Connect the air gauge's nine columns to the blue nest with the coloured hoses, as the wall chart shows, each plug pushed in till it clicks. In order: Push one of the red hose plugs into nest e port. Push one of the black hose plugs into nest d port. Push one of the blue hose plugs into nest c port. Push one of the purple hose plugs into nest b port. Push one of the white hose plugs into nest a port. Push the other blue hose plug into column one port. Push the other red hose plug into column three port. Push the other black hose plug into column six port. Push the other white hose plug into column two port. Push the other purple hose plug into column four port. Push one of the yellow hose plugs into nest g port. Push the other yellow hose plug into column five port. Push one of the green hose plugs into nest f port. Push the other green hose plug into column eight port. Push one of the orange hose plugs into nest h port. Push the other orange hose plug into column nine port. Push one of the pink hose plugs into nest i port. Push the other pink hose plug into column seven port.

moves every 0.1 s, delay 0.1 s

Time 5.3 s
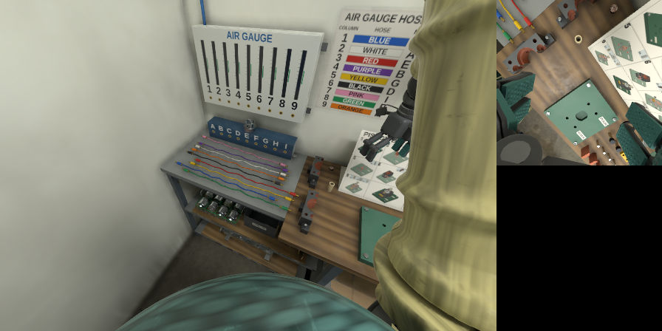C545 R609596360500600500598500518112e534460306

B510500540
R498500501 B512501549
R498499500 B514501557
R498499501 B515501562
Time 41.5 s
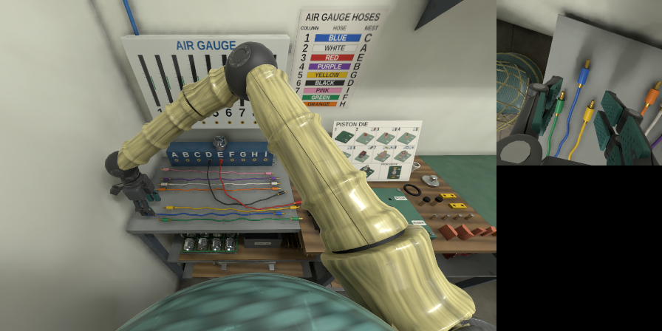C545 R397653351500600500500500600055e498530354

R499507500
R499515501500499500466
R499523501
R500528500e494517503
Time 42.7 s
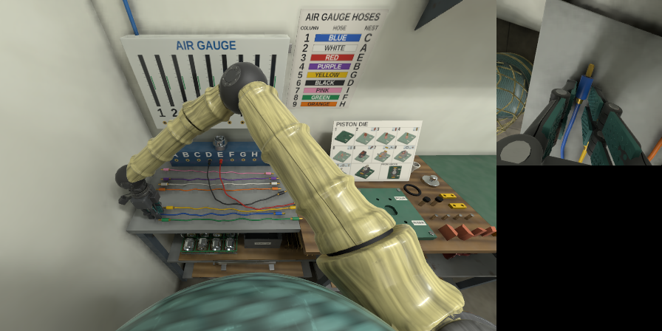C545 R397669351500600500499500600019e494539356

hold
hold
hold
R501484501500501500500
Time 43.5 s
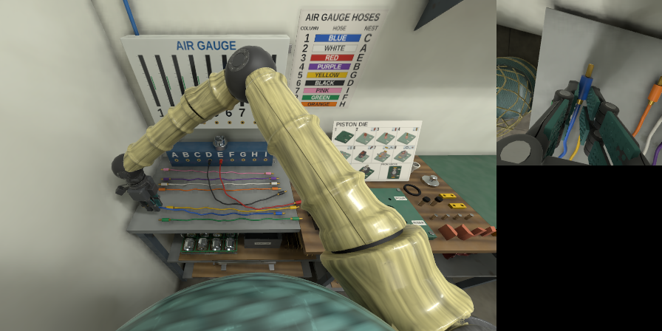C545 R399656355499600501509499600013e498531355

R514468522499519500500
R514470521500519500500
R514473520500519499500
R514478521500519499500e516486499
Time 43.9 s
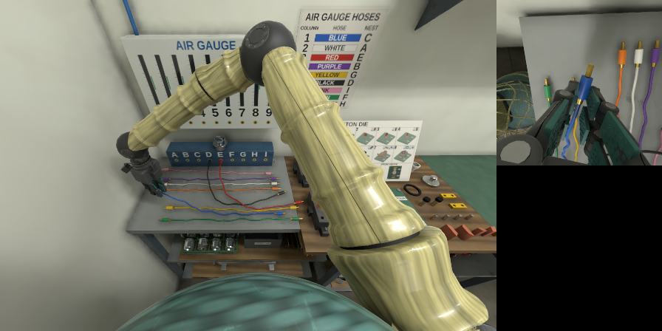C545 R405642364499600500536500593013e506521354

R514482522500519500500
R514487522500519500500
R514490521500518500500
R514495521500518500500
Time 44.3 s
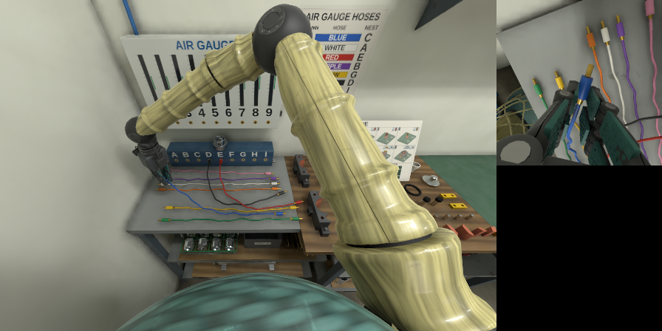C545 R411635373500600500561500579013e512515353

R514498522500519500500e509497501
R514500522500519500500e508499502
R514501521500519500500
R514502521500518500500
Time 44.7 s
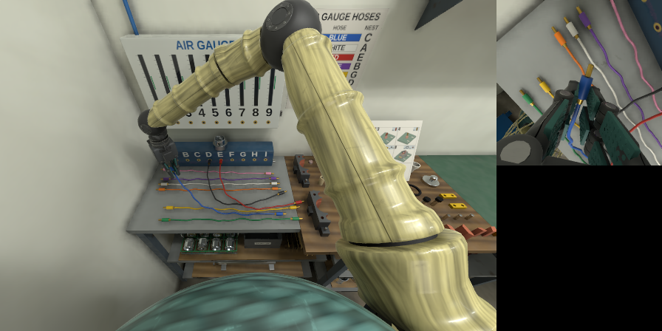C545 R418635382499600500581500559013e516514354

R514504521501518499500
R514506521501519500500
R514509522500519500500e504504503
R514512522500519500500e504508505
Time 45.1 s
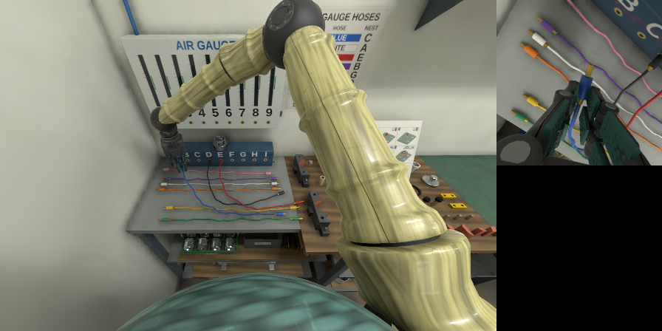C545 R424637391500600501594500534013e518513354

R514516522500518500500
R513522522500517500500
R512528523500516500500
R508532522501511500500
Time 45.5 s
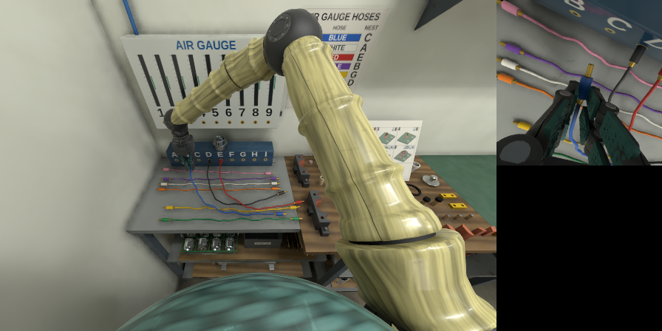C545 R430645401500600500600500509013e519517356

R504530520501506500500e495525510
R501524514e496522508
R500516509
R500508504
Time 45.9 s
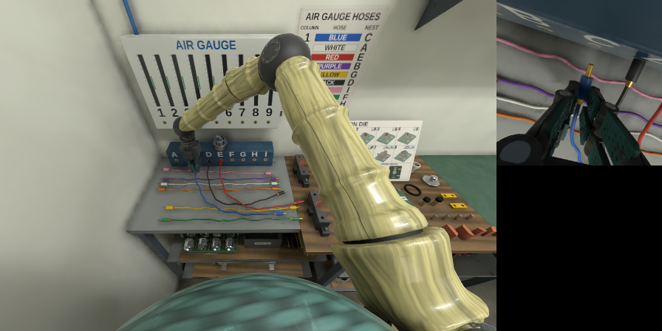C545 R432657408500600500600500500013e517527360

hold
hold
hold
R498499504
R497498507500501500500
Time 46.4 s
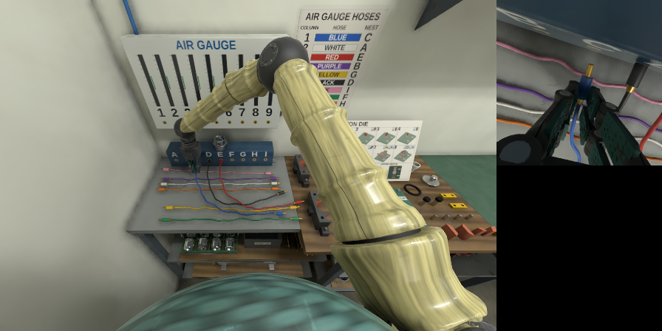C545 R432658409500600501600500500013e516528360

R497499508
R499500507
R500501507
R500502506
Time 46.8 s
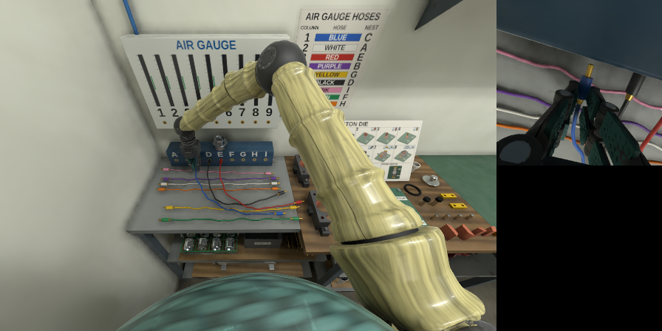C545 R431658412500600501600500500013e515530361

R500502505
R500500505
R500499505
hold
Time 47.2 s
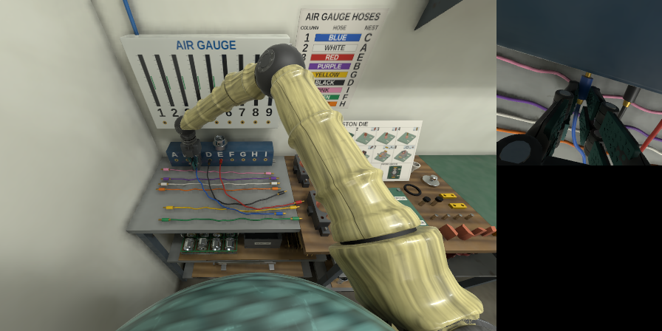C545 R431658415500600501600500500013e515532361

hold
hold
R500499506
R499499511
R499499513
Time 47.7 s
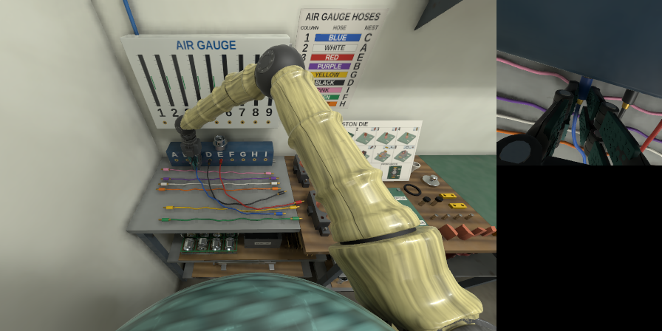C545 R431658416500600500600500500013e515532362

R499499512
R500499512
hold
R500499505
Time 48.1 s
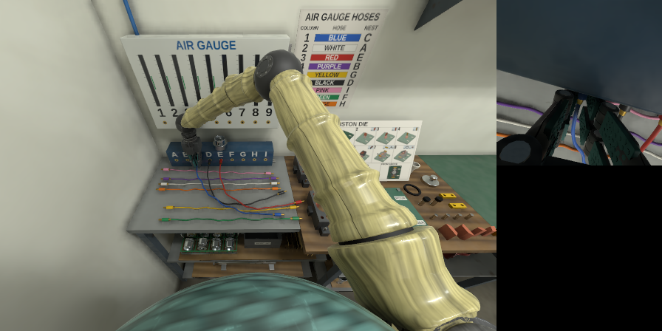C545 R431658418501600499600499499013e514535362

R500499503
R500499502
hold
hold
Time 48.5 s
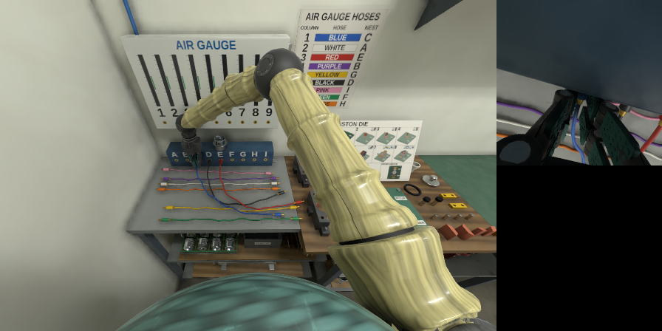C545 R431658418500600500600500500013e514534362

R500499500
R500499498501500500514e503499501
Re503499501
hold
R499499499
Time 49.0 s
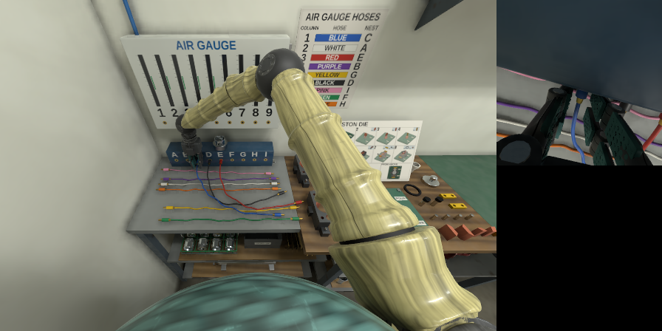C545 R431658417500600500600500499028e515534362

hold
hold
hold
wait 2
R499484490500498500500
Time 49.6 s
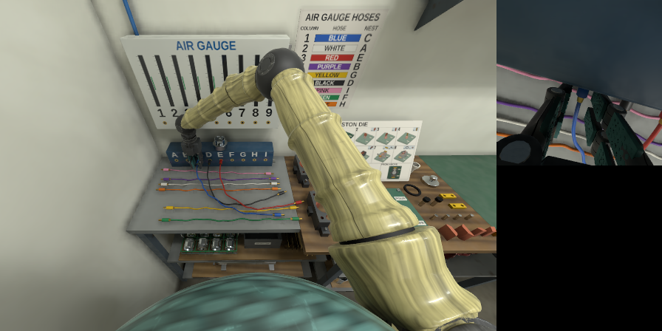C545 R431658417500600501600500500027e515534362

R497469482499495500500
R492468481500489500500
R488480485500484500500
R486490490499482500500e501501500
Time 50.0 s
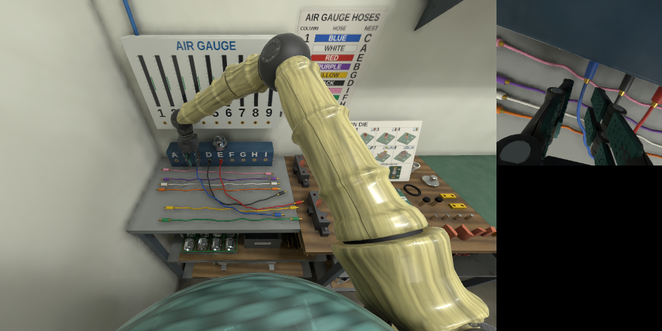C545 R429649412500600501600500508027e516526360

R487494494499482500504e500506502
R488497495500482500500e497507502
R487497495500482500507e495507502
R486498495500482500500e495508502
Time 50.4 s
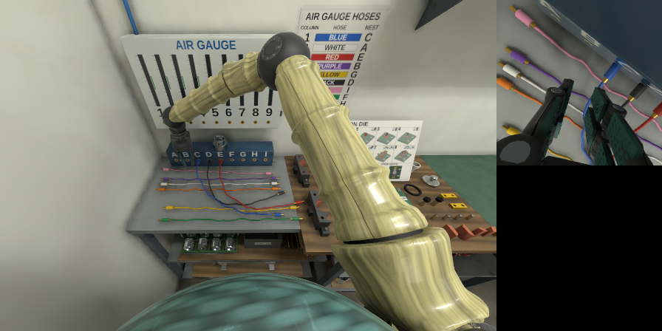C545 R424645408500600500594500534027e516527359

R486499495500482500511e495508501
R487499496500482500500
R486499496500482500514
R486500496500482500500
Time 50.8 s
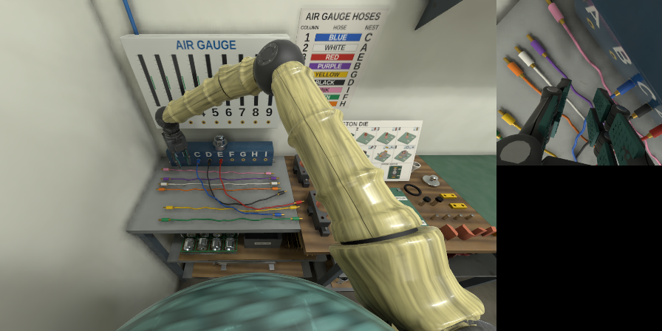C545 R418644406500600500581500558039e513530360

R487501495500482500503
R487500496500482500500
R487500496500482500503e495509501
R486501496500483501500e495511502
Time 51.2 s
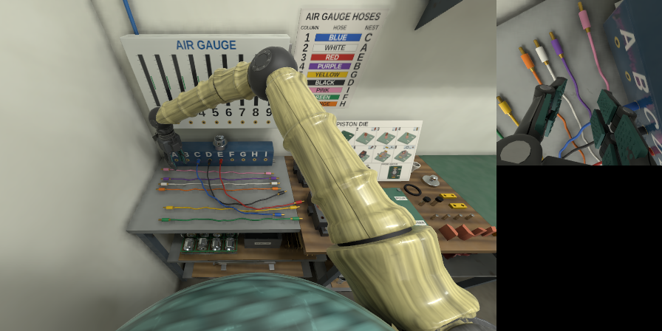C545 R412645405500600500562500578045e510533360

R487503497500483500503e494511501
R487504497500482500500e492512501
R486504496500482500500e492511500
R487507497501482500500e491512500
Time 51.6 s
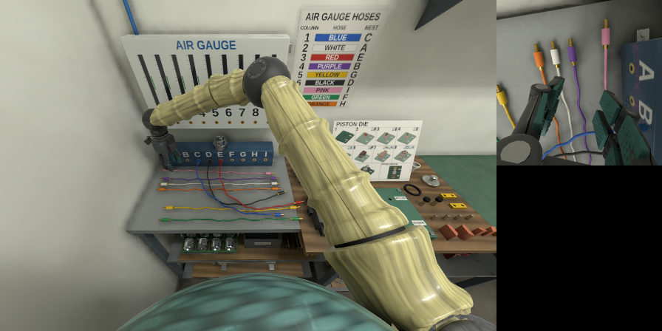C545 R406646403500600499539500592051e507538361

R486509498501482500503
R486512498500482501500
R487514498500483501500
R491512499500487500500
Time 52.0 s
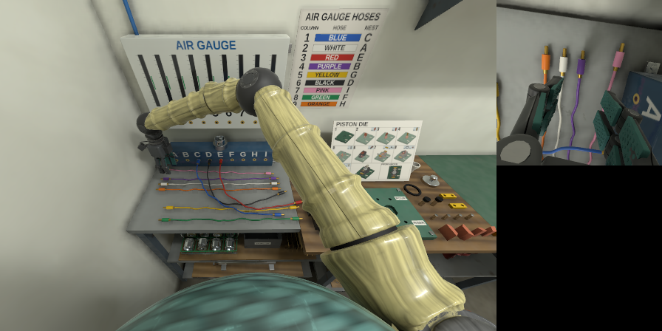C545 R400650403500600500513500599054e503544361

R494508499500492500500
R497504499
hold
hold
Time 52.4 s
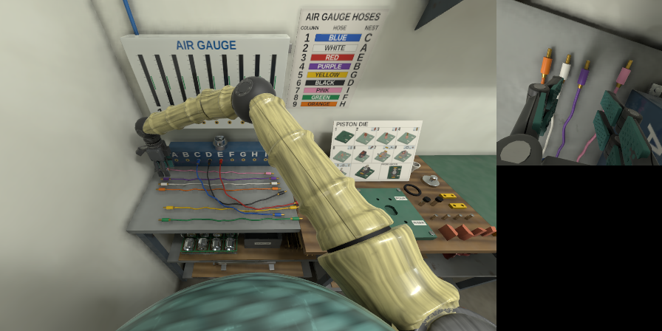C545 R397654402500600500500500600054e500548361

hold
hold
R500511501500499500483
R500522501500499500471e498516502
R500528500e497519502
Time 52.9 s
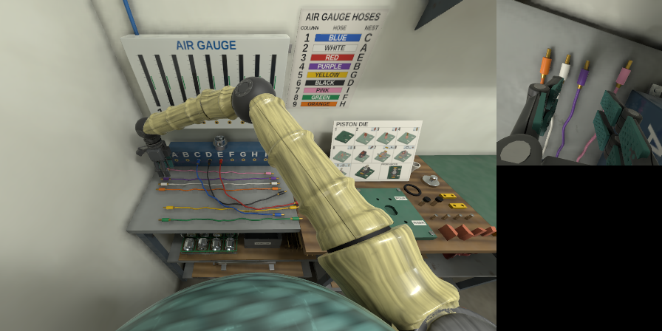C545 R397655403500600500499500600050e500549361

R501525501501499500495e497516502
R501521500
R500517499500500500500
R499510499
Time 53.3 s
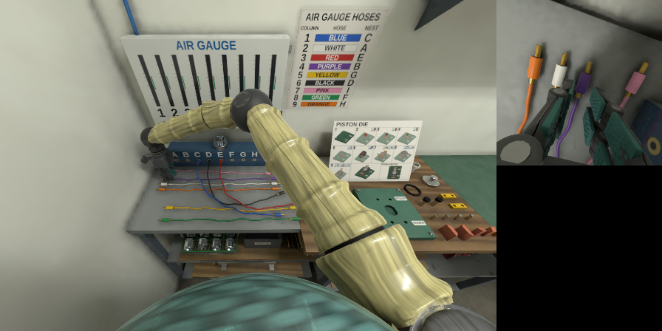C545 R398666403500600500498500600024e499557361

hold
hold
R501499500500500500476
hold
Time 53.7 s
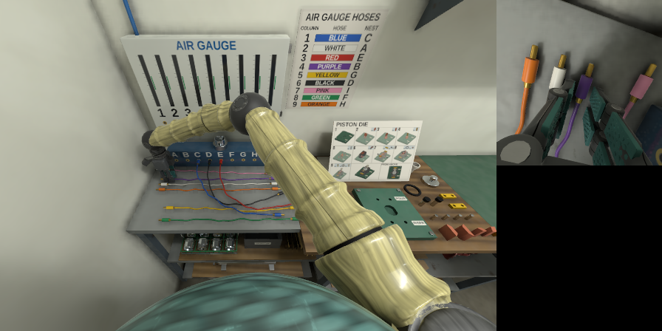C545 R397669402500600500498500600024e498558361

R500500500
hold
hold
hold
R501484500500502500500
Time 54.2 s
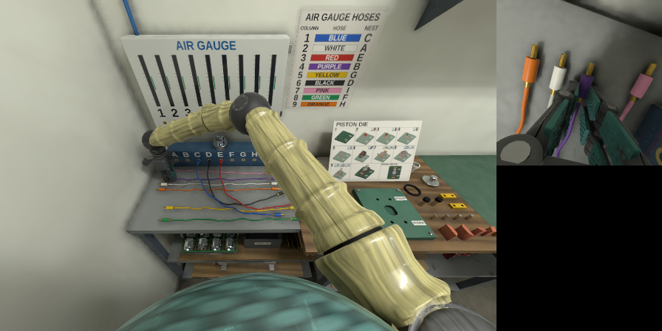C545 R398669402500600500498500600014e498558361

R502469500500504500500
R504464500500510500500e509475499
R506471499500515500500e509478499
R508476501500518500500e509478499
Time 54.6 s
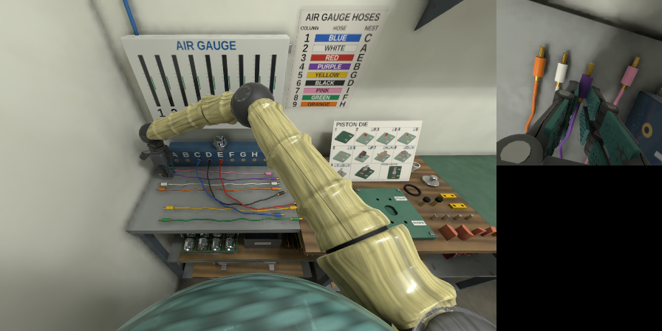C545 R398659403500600500506500600014e500551361

R508479500500519500500e508480499
R507481499499518500500
R507483499499518500500
R508486501500518500500
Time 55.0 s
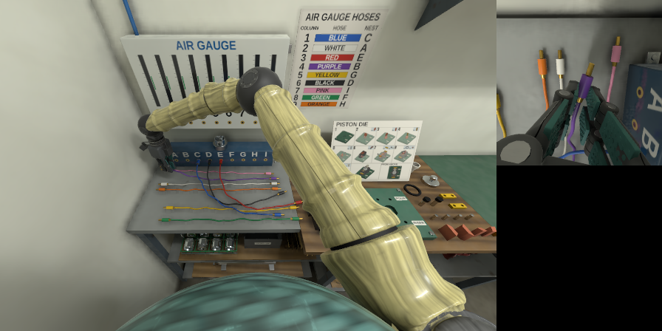C545 R402649402500600500532500595014e504542361

R508490500500518500500
R508492499500518500500
R508494499500519499500e504490498
R508496499499518499500
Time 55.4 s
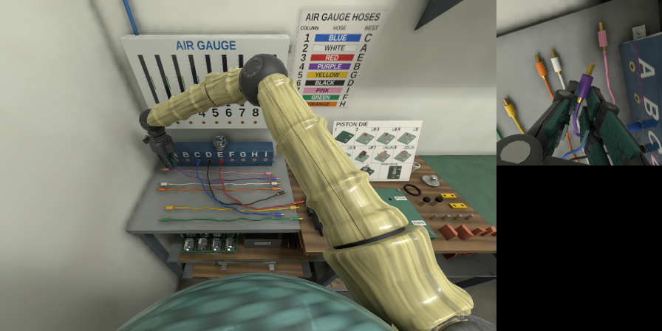C545 R405645402499600500557500582014e506535359

R508499498499518500500
R507500499500518500500
R507500498500518500500
R507501498500518500500e502493498
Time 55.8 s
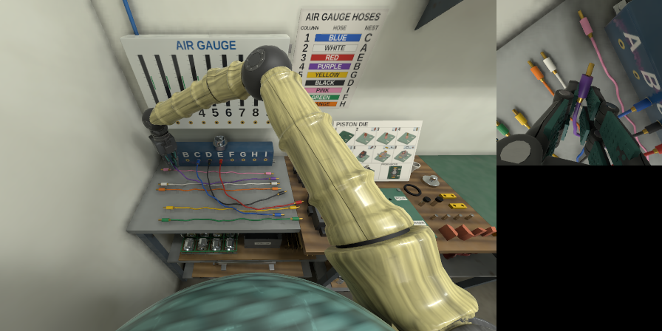C545 R408644402500600500577500564014e507531358

R508502499500519500500e503494499
R508503500500519500500
R508502500500518500500
R507502500500518500500
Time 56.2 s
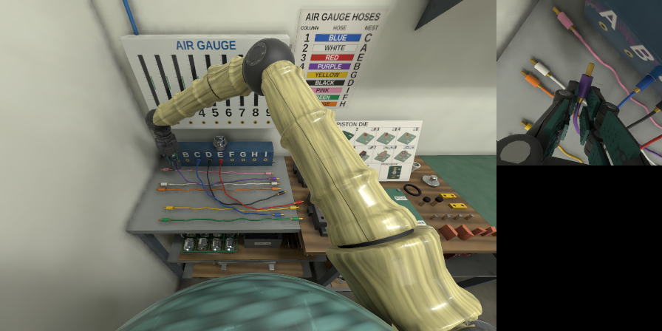C545 R412645402500600500592500540014e508528357

R507503502500518500500
R508506504500518500500e499498499
R508510507500517500500e499503501
R506519512500513500500e497513504
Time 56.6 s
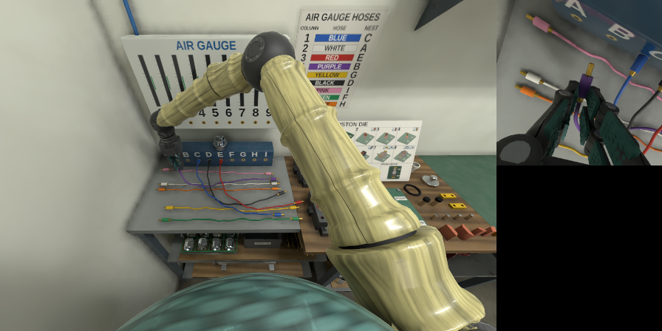C545 R415646402500600501599500514014e507526356

R502526515500508500500e494521506
R501525514e494521506
R500517510e496515504
R500507504
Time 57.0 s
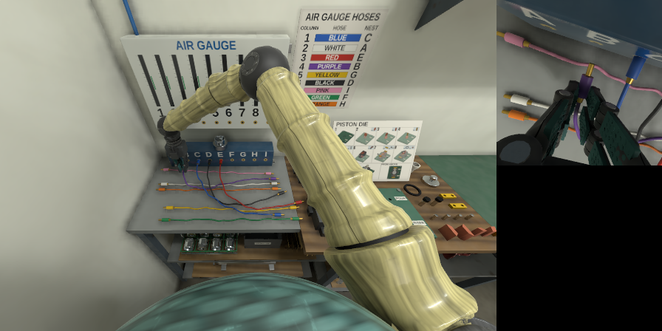C545 R417656408500600500600500500014e506533358

R500501501
hold
hold
R499500503
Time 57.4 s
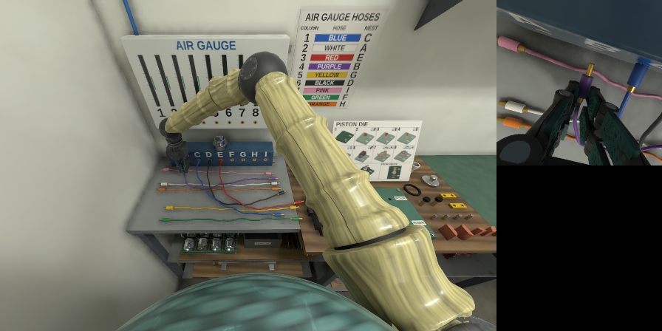C545 R417658409500600501600500500013e505535359

R497499507500501500500
R498499508
R499500507
R500502506
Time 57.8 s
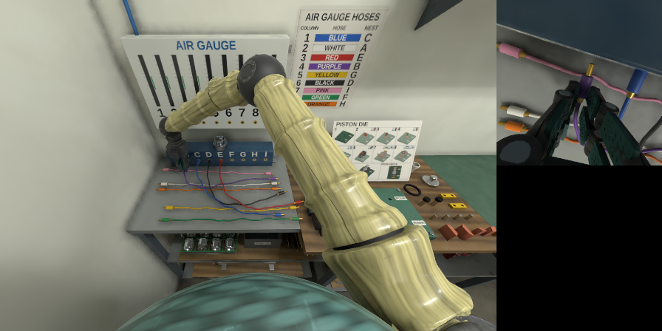C545 R416658412500600500600500500013e504536359

R500503506
R500501506
R499499506
hold
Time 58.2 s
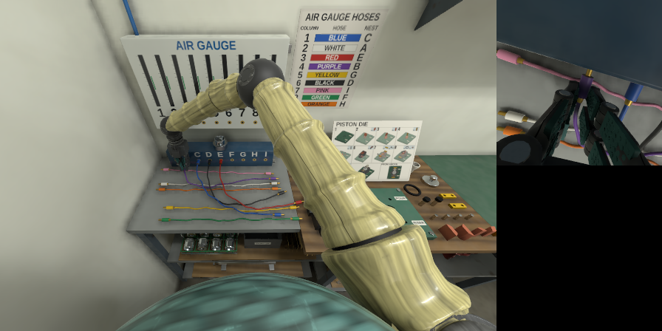C545 R416658414500600500600500500013e504538360

hold
hold
R500499507
R500498511
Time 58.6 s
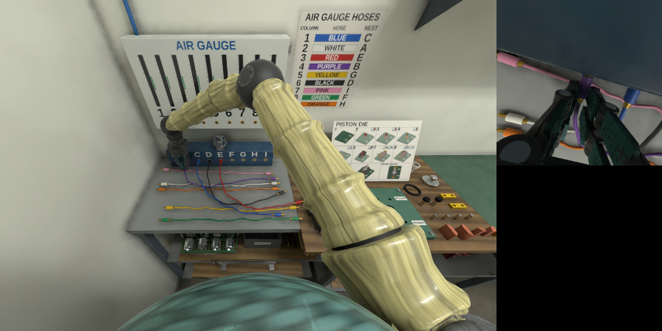C545 R416658415500600500600500499013e504539360

R500499513
R500499513
R500499513
hold
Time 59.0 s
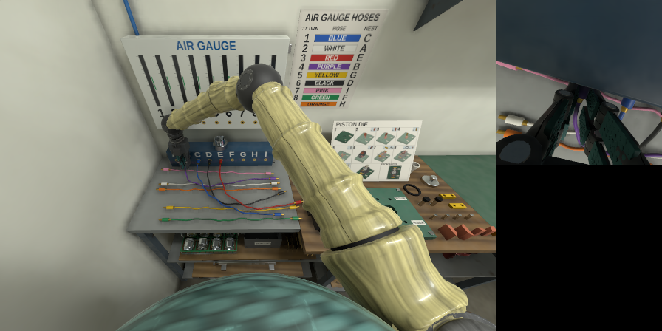C545 R416658417501600498600499499014e503541361

R501499506
R501499503
R500499502
hold
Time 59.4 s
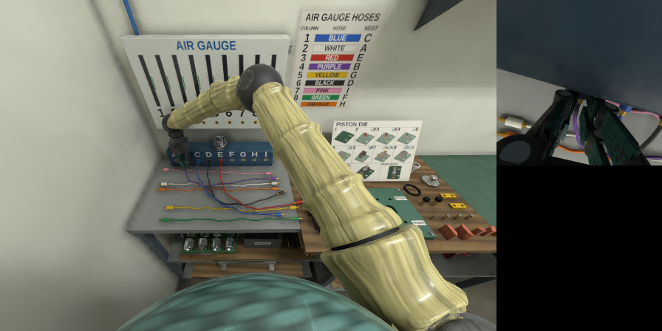C545 R416658418500600499600500500013e504541361

hold
R500499500
R500499498501500500514
hold
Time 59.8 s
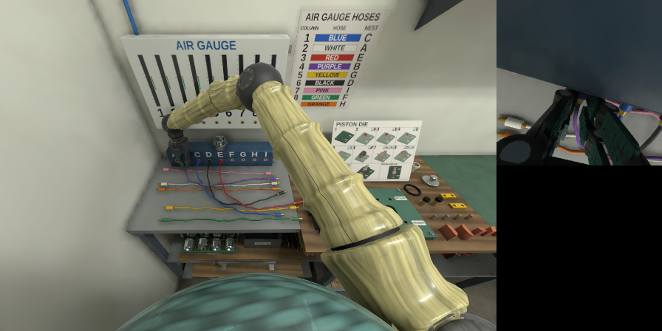C545 R416658417500600500600500500013e504541360

hold
R500499499
hold
hold
R499483490500498500500e506486498
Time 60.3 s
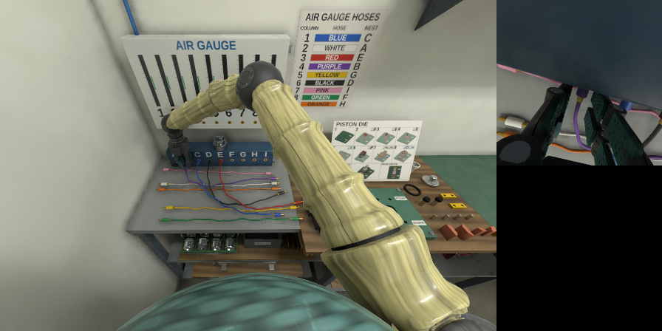C545 R416658417500600500600500500028e503540360

R498467480500494500500e510472495
R496467480500488500500e508476495
R494480485500484500503e504489498
R491491490499482500500e502498500
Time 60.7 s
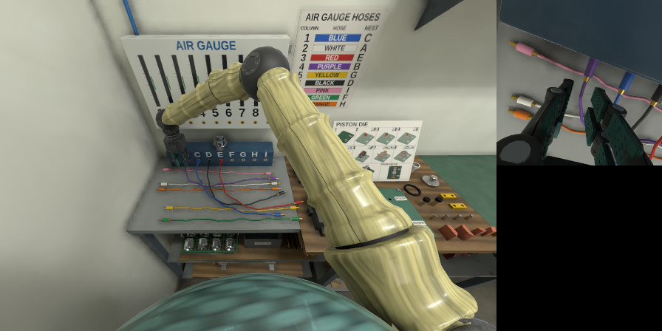C545 R415648411500600501600500509028e506532359

R491496491499481500505e500502501
R492497490500481500500e499503501
R492497490500481500503e499503501
R492498490500481500500e499503501
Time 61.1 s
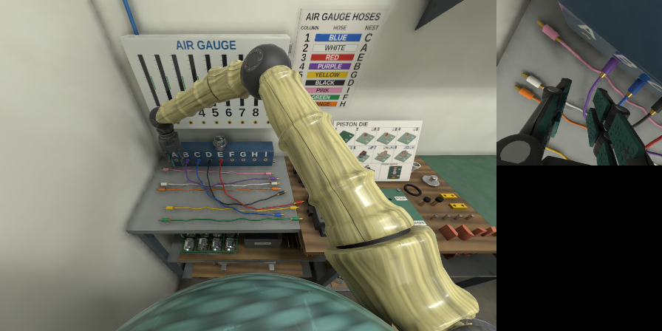C545 R411645407500600500593500536033e507531358

R492499490500481500504e499503501
R492499490500481500500e499504501
R492499490500481500503
R492500490500481500500
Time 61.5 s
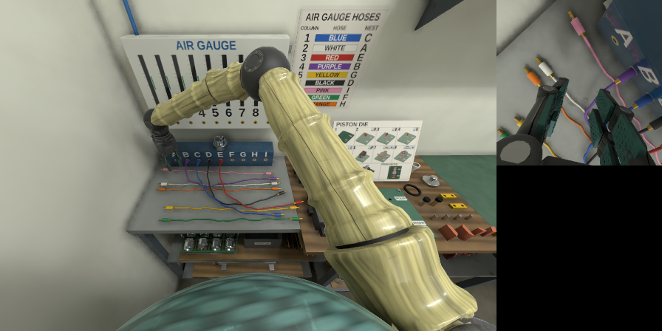C545 R408645403500600500579500561040e506533359

R492500491500481500504
R492501491500481500500
R492502490500481500503e498507502
R492503491500481500500e498508502
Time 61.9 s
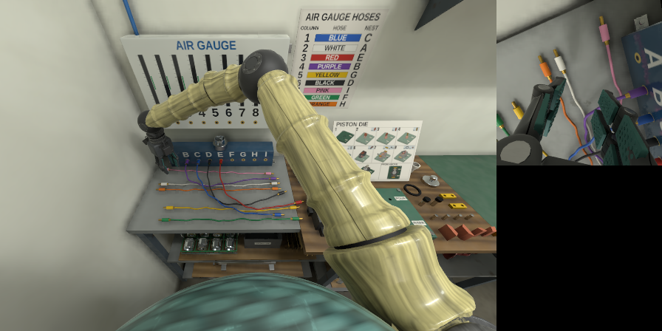C545 R404645399500600500559500581048e505534359

R492505492500482500500e497508501
R492507492500482500503e496509501
R492508493500481500504e496511502
R491512495500481500500e494513501
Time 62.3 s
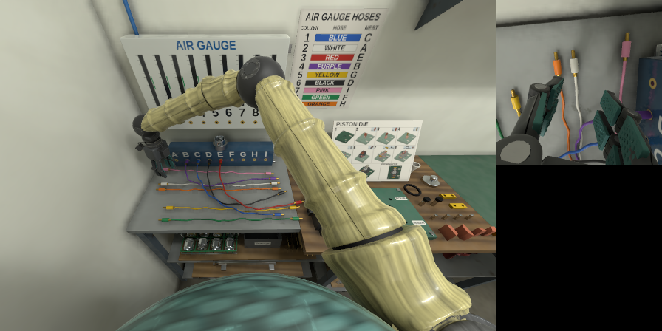C545 R401647395500600500534500594054e504538359

R492515496500482500500e495516502
R494513498500487500500
R497509499500492501500
R498504499501496501500
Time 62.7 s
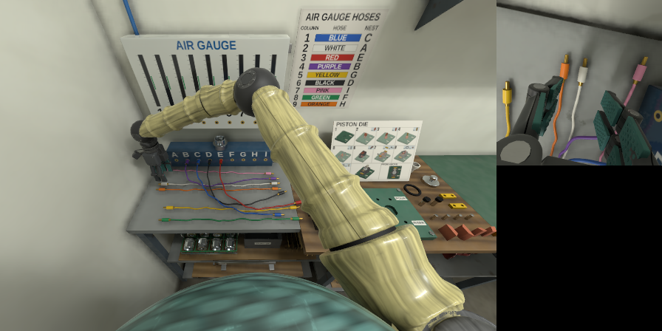C545 R398653393500600499509500600055e502544360

hold
hold
hold
R501511501500498500483
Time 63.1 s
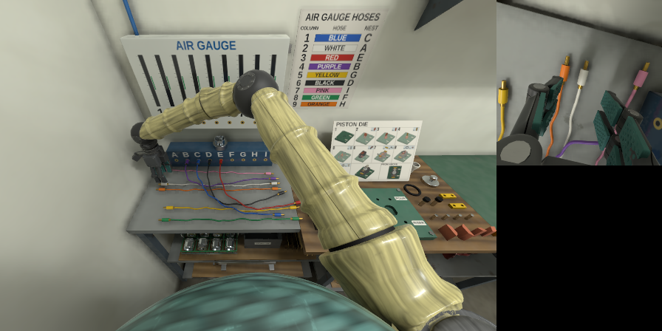C545 R397654393500600500506500600055e501544360

R501522501500497500471
R501528501500497500500
R500525501500497500496
R500520501e498516502
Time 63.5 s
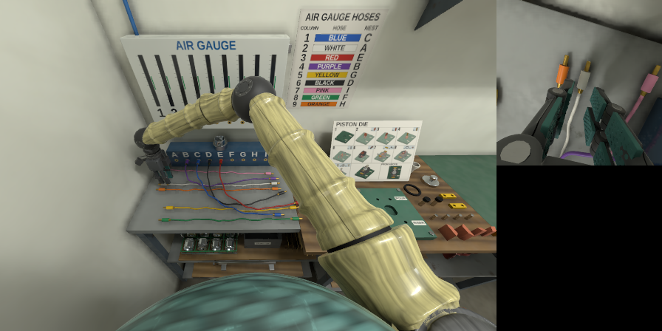C545 R397661394500600500502500600026e500549361

R501517500
R501510500
hold
hold
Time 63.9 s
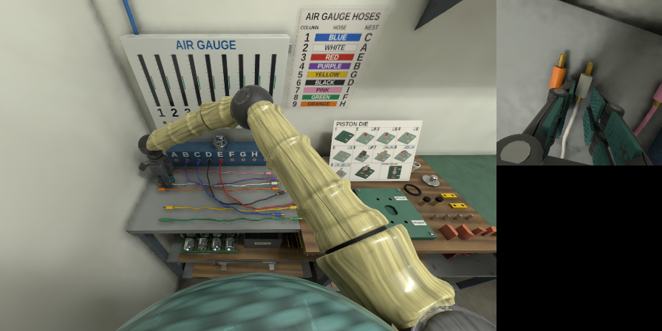C545 R398668394500600500500500600023e499554361

R500500499500500500476
R500500500
hold
hold
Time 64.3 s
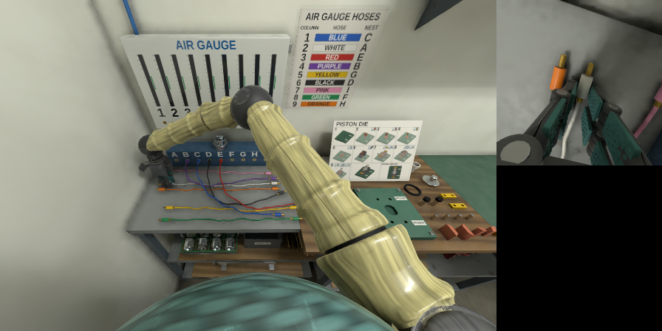C545 R398668394500600500501500600014e499554361

hold
hold
R500484500500502500500
R500469501500504500500
